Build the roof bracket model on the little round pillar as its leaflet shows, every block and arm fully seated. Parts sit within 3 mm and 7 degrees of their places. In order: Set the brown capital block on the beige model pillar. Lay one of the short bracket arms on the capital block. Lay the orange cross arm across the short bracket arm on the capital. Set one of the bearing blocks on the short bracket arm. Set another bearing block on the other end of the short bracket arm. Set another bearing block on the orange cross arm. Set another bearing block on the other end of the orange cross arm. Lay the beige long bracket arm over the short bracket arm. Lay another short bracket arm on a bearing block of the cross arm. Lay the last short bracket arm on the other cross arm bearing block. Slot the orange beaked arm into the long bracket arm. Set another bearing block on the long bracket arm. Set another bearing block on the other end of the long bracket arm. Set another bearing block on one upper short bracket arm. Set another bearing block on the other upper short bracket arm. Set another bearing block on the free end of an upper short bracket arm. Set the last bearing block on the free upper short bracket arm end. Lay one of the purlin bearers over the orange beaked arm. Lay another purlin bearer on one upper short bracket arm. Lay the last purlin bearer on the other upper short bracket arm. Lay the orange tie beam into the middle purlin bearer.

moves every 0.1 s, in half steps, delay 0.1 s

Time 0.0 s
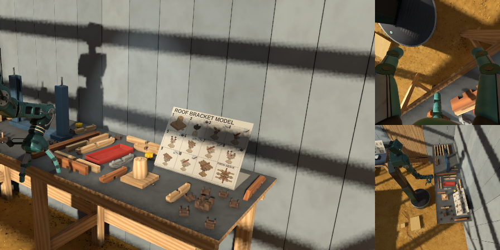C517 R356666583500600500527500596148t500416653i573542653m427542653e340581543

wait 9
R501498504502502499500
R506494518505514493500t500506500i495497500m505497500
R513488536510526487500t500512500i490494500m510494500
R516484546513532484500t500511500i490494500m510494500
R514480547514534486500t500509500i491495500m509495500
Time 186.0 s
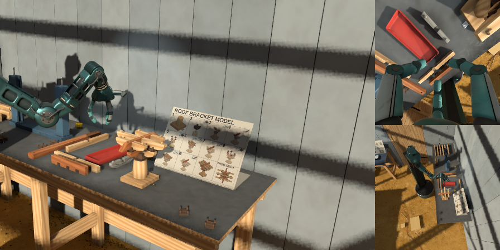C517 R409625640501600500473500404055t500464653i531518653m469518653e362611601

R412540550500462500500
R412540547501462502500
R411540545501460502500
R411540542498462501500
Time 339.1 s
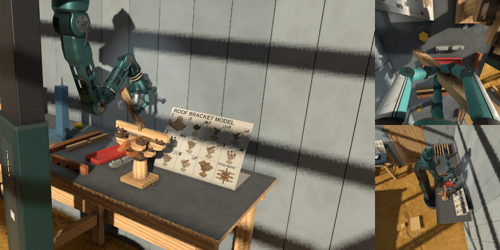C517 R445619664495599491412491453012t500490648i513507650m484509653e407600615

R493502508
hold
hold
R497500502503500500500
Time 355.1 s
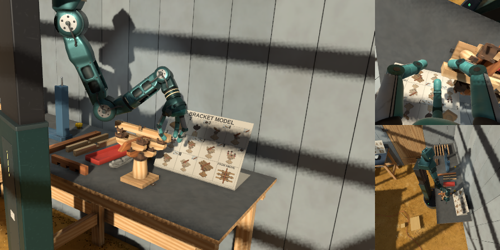C517 R493621585500600500428500569050t500467652i529517652m471516652e424599593

R502500503
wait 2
R501500502
Ri499500501
hold
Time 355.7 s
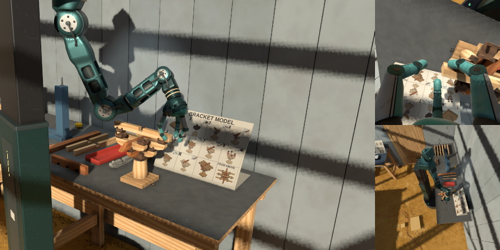C517 R493621586500600500428500569050t500467652i529517652m471516652e425598594

hold
R499500498
R498500497
R498500494i499500499
R497498492i500500499
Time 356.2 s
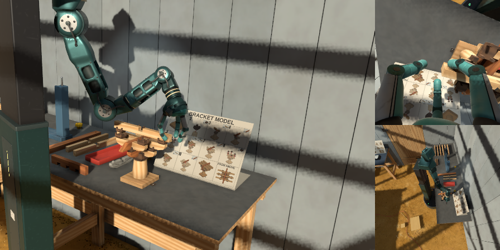C517 R493621585500600500428500569050t500467652i529517653m471516652e425598593

R497490492
R495480494
R496466495
R498456497
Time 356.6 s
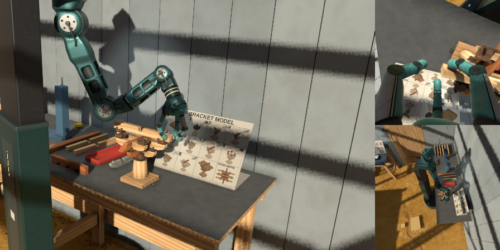C517 R492619584500600500428500569050t500467652i529517652m471516652e425598593

R500446500
R500446500
R500464500
hold
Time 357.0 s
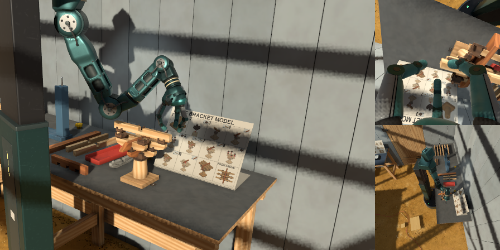C517 R492609584500600500428500569050t500467652i529517652m471516652e431596593

R500498500
hold
R501500507
R504504540500488500500
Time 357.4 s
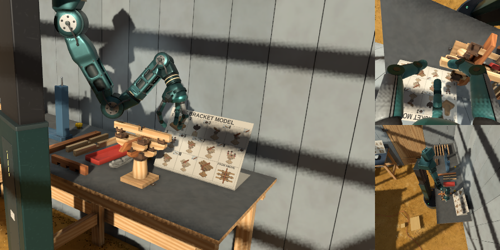C517 R492607584500600500428500569050t500467652i529517652m471516652e432595593

R505510577500474500500
R501514604500462500500
R495516613500460500500
R489516616500460500500
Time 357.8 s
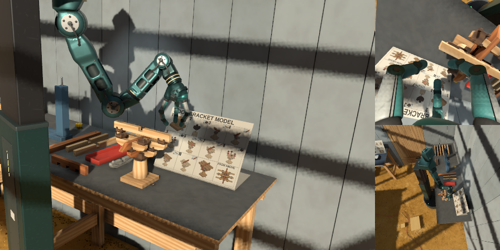C517 R493609600500600500416500554050t500467652i529517652m471516652e430596598

R483516613502460499500
R476514611503460500500
R470514610503460500500
R463514611500460500500
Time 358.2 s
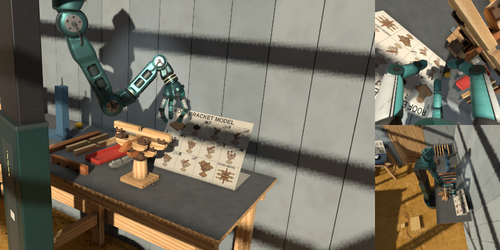C517 R489612623500600500404500528050t500467652i529517652m471516652e426597606

R456516609500460500500
R451514605501460502500
R445514602503460500500
R439514597503460500500
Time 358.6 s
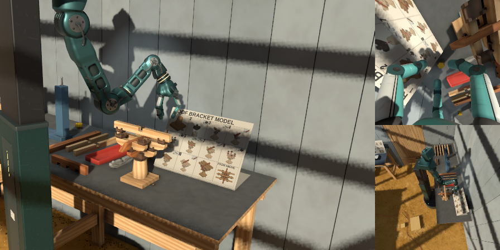C517 R480615645500600499400500500050t500467652i529517652m471516652e421597612

R432516595503460500500
R427516591501460502500
R423514586500460500500
R418514583500460500500
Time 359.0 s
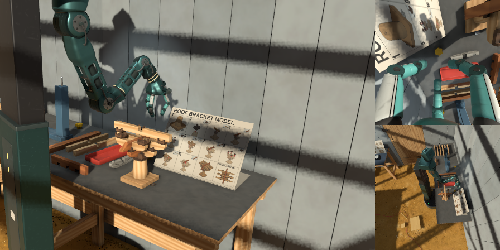C517 R466619664500600499404500472050t500467652i529517652m471516652e415598617

R413514577501462502500
R409514572501462502500
R406514564503462500500
R400514561503460500500
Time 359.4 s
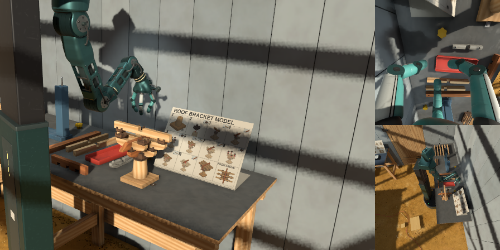C517 R448621680500600499416500446050t500467652i529517652m471516652e409598620

R398514555501460502500
R394514550501462502500
R393516542501462502500
R390516536501462502500
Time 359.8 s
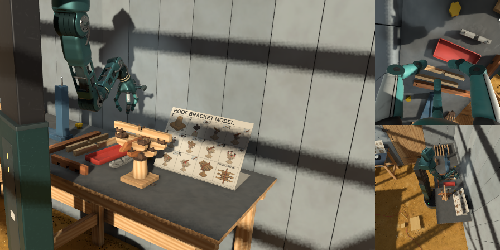C517 R427624691501600500433500425050t500467652i529517652m471516652e402598622

R388516530500462500500
R386520524500462500500
R387526518500462503500
R389534511500462503500
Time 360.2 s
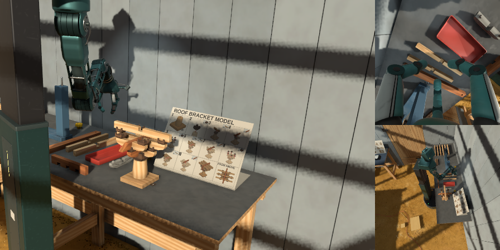C517 R404628697501600499456500410050t500467652i529517652m471516652e395599622

R393542506501464502500
R398554499501464502500
R407566495501466502500
R423582492501470502500
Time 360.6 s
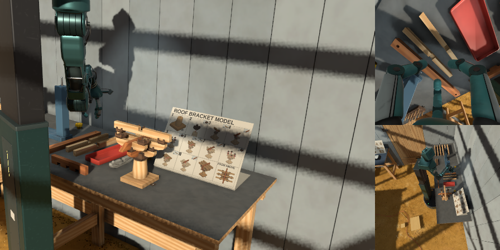C517 R382638698501600499481500402050t500467652i529517652m471516652e389600619

R444594493501476502500
R468594495501484502500
R488580497501490502500
R499546498
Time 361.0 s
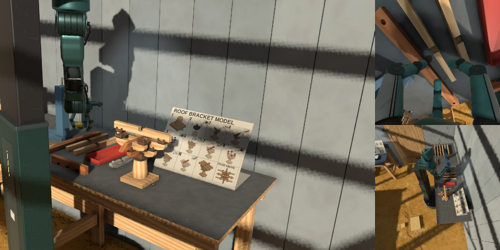C517 R372656697501600500496500400050t500467652i529517652m471516652e387601616

R503518500
hold
hold
R500516500
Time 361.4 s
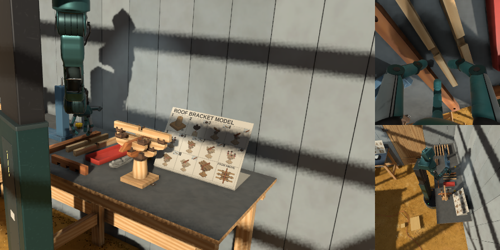C517 R372660697500600500497500400050t500467652i529517652m471516652e387601615

R500536500
R500548497
R500546500
R500542500
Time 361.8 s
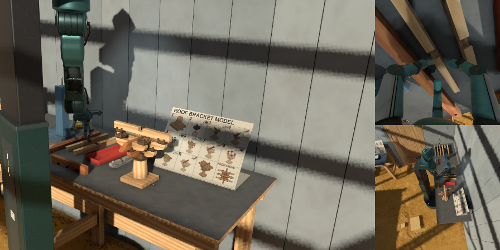C517 R372667697500600500497500400050t500467652i529517652m471516652e387601616

R500534500
hold
R500506500
hold
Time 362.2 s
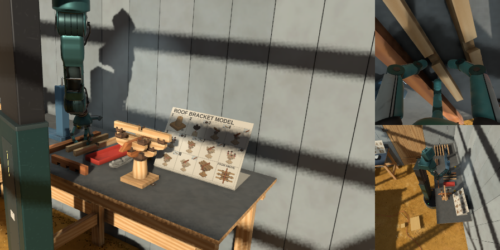C517 R372673697500600500497500400050t500467652i529517652m471516652e387600617

hold
Rt500503500i498499500m502499500
Rt500505500i496498500m504498500
Rt500505500m504498500
Rt500505500i496498500m504498500
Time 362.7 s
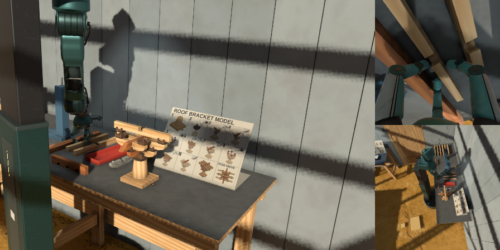C517 R372673697500600500497500400044t500470652i527515652m474515652e387600617

Rt500505500i496498500m504498500
Rt500505500i496498500m504498500
Rt500505500i496498500m504498500
Rt500505500i496498500m504498500
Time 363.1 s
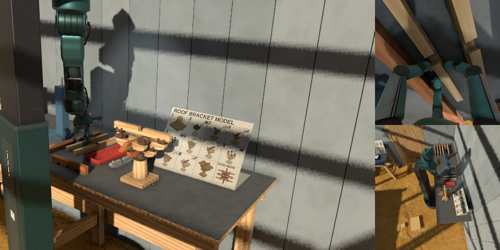C517 R372673697500600500497500400033t500477652i522513652m478513652e387600617

Rt500505500i496498500m504498500
Rt500499500i500500501m504498500
Rt500499500i501500500m504498500
Rt500502499i498499499m501500499
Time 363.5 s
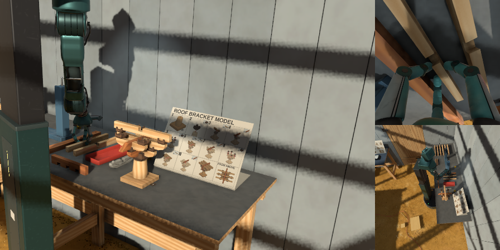C517 R372673697500600500497500400028t500479653i521512653m482510653e387600617

Rt500507498i492495497m505497497
Rt500511496i487492494m510494495
Rt500511495i484491492m513493493
Rt500506497i489493495m507496497
hold
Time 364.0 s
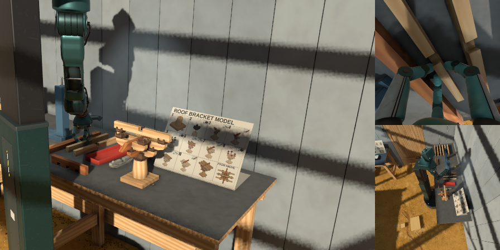C517 R372673697500600500497500400020t500485651i521512653m487508650e387600617

Rt500503499m504498498
R500494500
R500470500
R500442500
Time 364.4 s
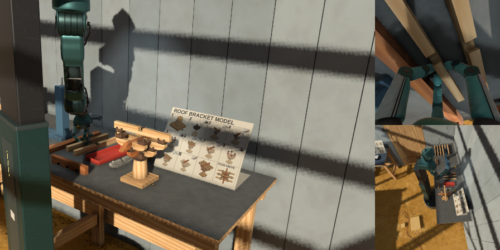C517 R372672697500600500497500400019t500485651i521512653m488507650e387600617

R500432500
R500440500
R499464498t500505498i486492494m506497497
R500486500t500506497i484491493m507496496
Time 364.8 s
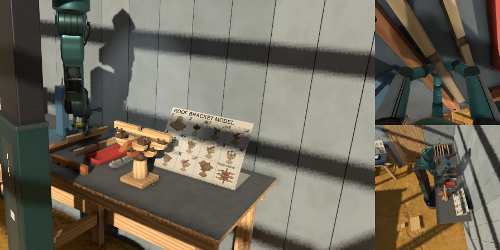C517 R372660697500600500497500400019t500485651i521512653m488507650e387601615

Rt500507497i484491492m508495496
Rt500506497
R500498500
R500488500m507496496e500490500
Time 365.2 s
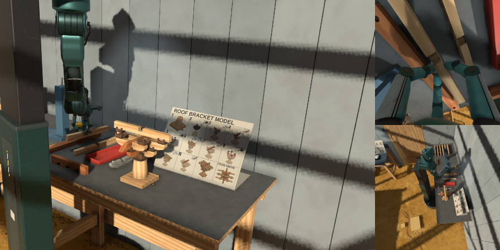C517 R372659697500600500497500400018t500487650i522512653m489507650e387601615

R500472500e500474500
R500458500e500460500
R500456500e500456500
R502462499e500458500
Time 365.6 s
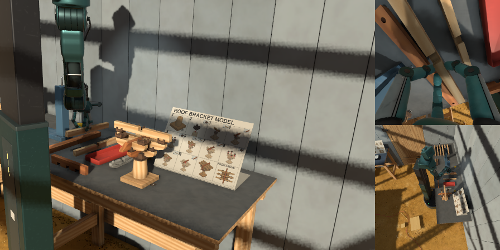C517 R372653697500600500497500400018t500487650i522512653m489507649e387596615

R502476499e500472500
hold
R500500500
hold
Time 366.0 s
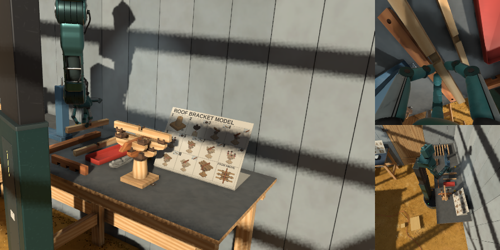C517 R372649697500600500497500400018t500487650i522512653m489507649e387590615

hold
R500494497500502500500
R511464489500514500500
R527434476500526500500
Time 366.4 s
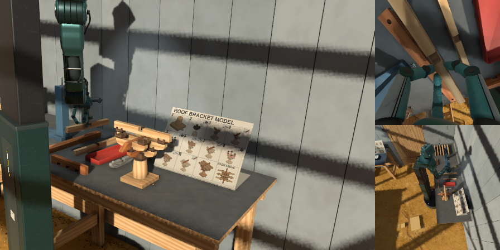C517 R372648696500600500496500400018t500487650i522512653m489507649e387591615

R550424460502536499500
R571436444500540497500
R583450431498540497500
R587458429498540497500
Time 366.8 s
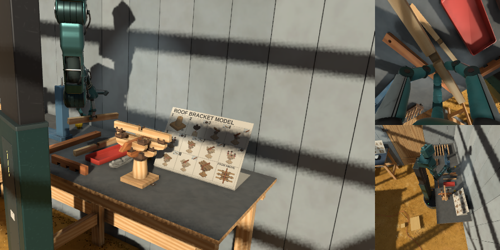C517 R383635688501600501471501404017t500487650i522512653m489507649e390592609

R587462429499542498500
R587464429499542498500
R587464429498540497500
R589462429498542497500
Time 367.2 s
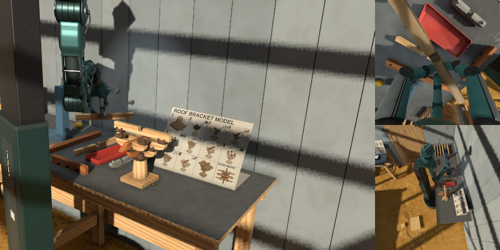C517 R400627673501600500446501416017t500487650i522512653m489507649e393594598

R589462429498542497500
R589464429498542497500
R588464428498540497500
R588464428496540498500
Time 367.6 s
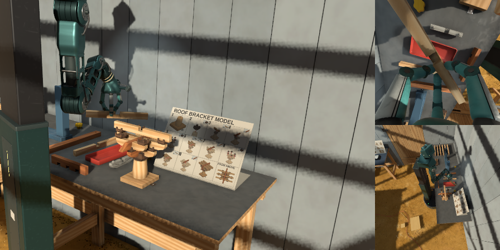C517 R418619659502600499424501435017t500487650i522512653m489507649e393594592

R588462428496542498500
R588462430498542497500
R589462429498540497500
R589462429496540498500
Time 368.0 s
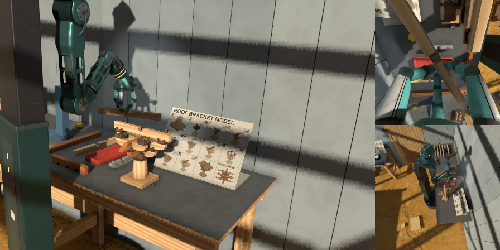C517 R435612644502600497409501459017t500487650i522512653m489507649e394594592

R589464429496542498500
R589470429496542498500
R586492432496540498500
R576518438496538498500
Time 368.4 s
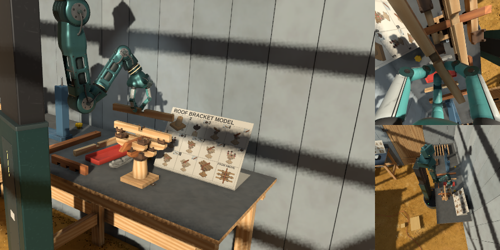C517 R453605630501600495401500487017t500487650i522512653m489507649e399594597

R549546459498528497500
R522562483498516497500
R505546496499506498500
R500518500
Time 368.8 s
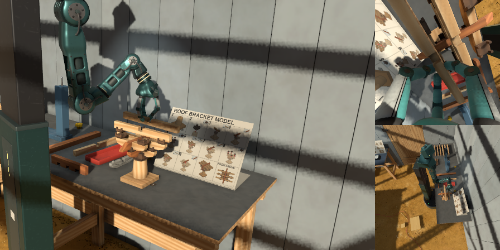C517 R462615623500600494400501504017t500487650i522512653m489507649e400594596

hold
hold
R503506500499502498500
R503512500496504498500
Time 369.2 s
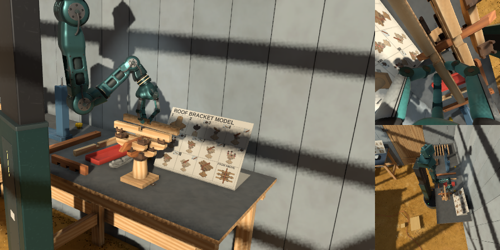C517 R462616623501600494400501504017t500487650i522512653m489507649e399594595

R503512500
hold
R500504500
R500506500
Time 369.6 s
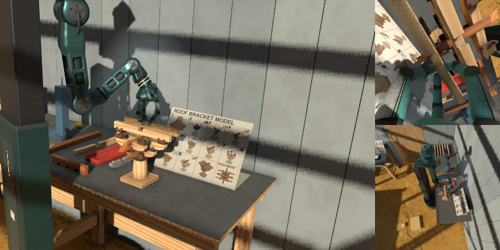C517 R462618623501600492400502506017t500487650i522512653m489507649e398594595

R500506500
R500506500
R497506500500498500500
R497506500500496500500
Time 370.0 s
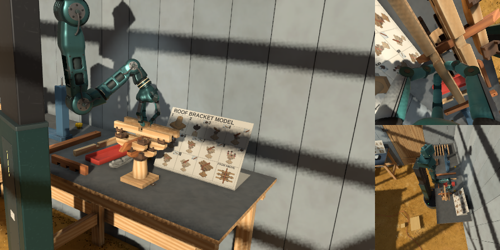C517 R462619623501600492400502506017t500487650i522513653m489507649e398594594

R498504501
R500504500500498500500
hold
hold
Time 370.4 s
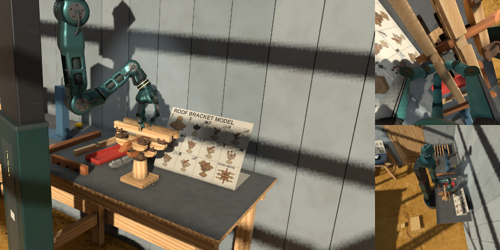C517 R462620623501600492400502504017t500487650i522513653m489507649e397594594

hold
Rt500495500i503502500m497502500
Rt500496499i503502499
Rt500496499i503502499
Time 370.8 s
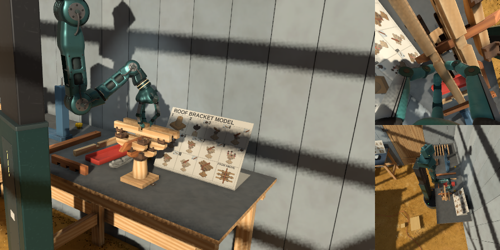C517 R462620623501600492400502504021t500485650i523513653m488507649e397594594

Rt500497500i503502499m497502499
Rt500499501i505503501m497502500
Rt500499502i503502501m496502500
Rt500499502m495503502
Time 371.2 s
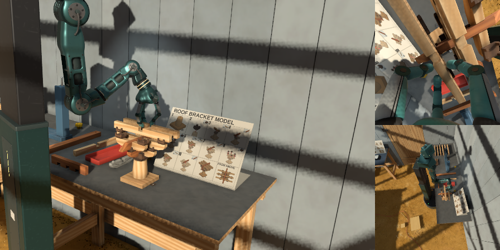C517 R462620623501600492400502504029t500482650i528516653m484509649e397594594

Rt500498502m497502502
Rt500498501
Rt500498501
Ri500500499m500500501
hold
R500496500m499500501
R500478500
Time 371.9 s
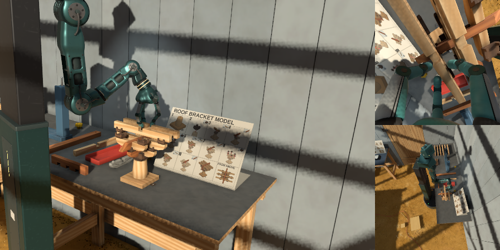C517 R462620623501600492400502504034t500479652i528516652m480511652e397594594

R500458500
R500448500
R500450500
R500466500
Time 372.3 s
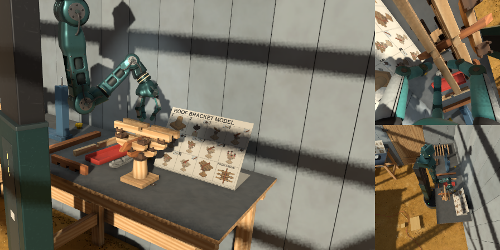C517 R462612623502600492400502504035t500479652i528516652m480512652e400594596

hold
hold
hold
R505506535500486500500t500490500i498499500m494504500
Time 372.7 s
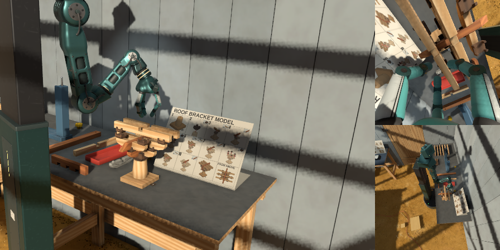C517 R462609623501600492400502504035t500479652i528516652m480512652e402594598

R507514573501474502500t500488500i501500500m491505500
R504518599501466502500
R498520606503462500500
R488520607503460500500
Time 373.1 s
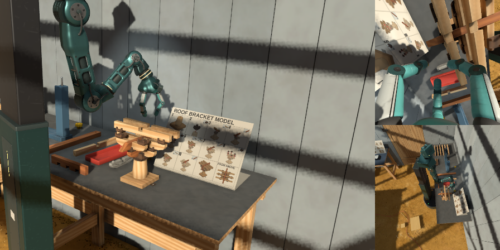C517 R463612637502600493401501486049t500467652i528516652m472516652e405593601

R476520605503462500500
R464518603504462502500
R454520600504462502500
R445520595504462502500
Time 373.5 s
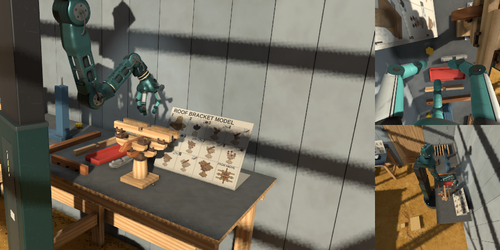C517 R457616659503600494409500459050t500467652i529517652m471517652e406592608

R436520589504462502500
R426520581504462502500
R419520572504460502500
R410520561501460502500
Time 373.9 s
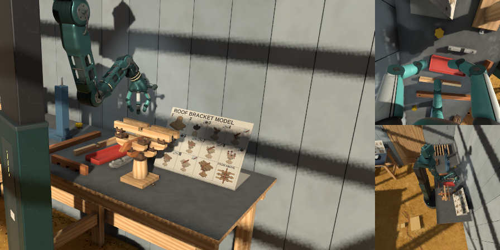C517 R444620677503600497423500436050t500467652i529517652m471517652e404591613

R403520551502462503500
R399522539502462503500
R396526529502462503500
R395530519501462502500
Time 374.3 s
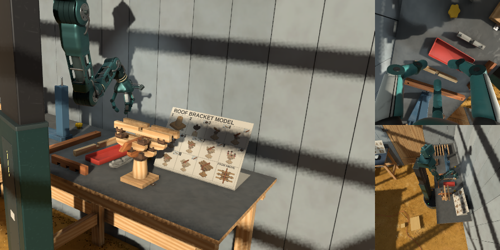C517 R424625687503600498444500417050t500467652i529517652m471517652e399591614

R396534511502464503500
R398542499501464504500
R401548491501464504500
R409560485500464503500
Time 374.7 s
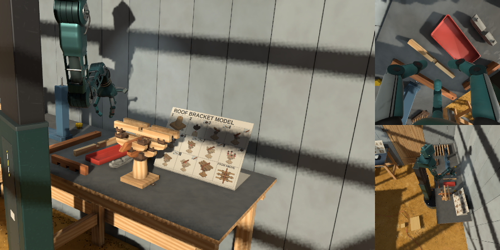C517 R403632689502600499467500406050t500467652i529517652m471517652e394592610

R421572484500468503500
R438584486500472503500
R453594486501476504500
R475588491502484503500
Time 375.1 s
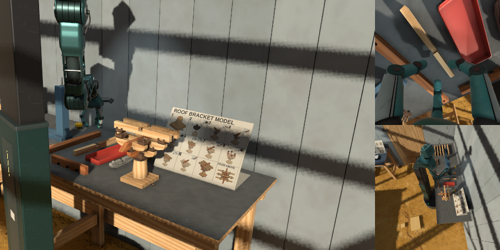C517 R387648686501600499488499401050t500467652i529517652m471517652e392593604

R491574495501492502500
R499542498
R500516500
hold
